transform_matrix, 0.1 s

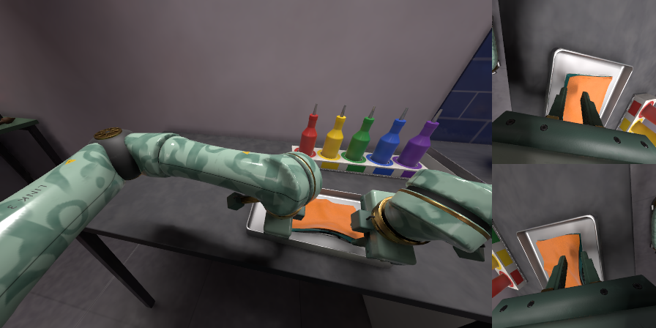R 486 -187 895, 43 -3 -90, -90 6 -43, 27. L 495 -8 895, 42 -2 -91, 90 -5 42, 27. Base. Camera 226 17 1233, 81 16 -57, 20 -98 0
right matrix: -0.064 -0.902 0.428 0.486 -0.998 0.055 -0.031 -0.187 0.005 -0.429 -0.903 0.895; gripper: 0.027
left matrix: 0.057 0.904 0.423 0.495 0.998 -0.052 -0.025 -0.008 -0.001 0.423 -0.906 0.895; gripper: 0.027
base: 0.000 0.000 0.000

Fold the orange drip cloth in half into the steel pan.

right matrix: -0.064 -0.919 0.389 0.482 -0.998 0.056 -0.031 -0.188 0.007 -0.391 -0.921 0.913; gripper: 0.030
left matrix: 0.057 0.920 0.388 0.491 0.998 -0.052 -0.023 -0.006 -0.001 0.389 -0.921 0.913; gripper: 0.030
